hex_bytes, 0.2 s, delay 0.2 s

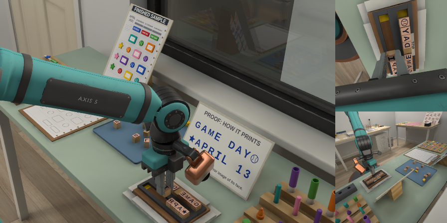R 6 725 815, 0 100 0, 74 0 67, 19. Camera 1536, 1 53 85, 100 -2 0

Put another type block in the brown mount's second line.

80080080080180580CFFF
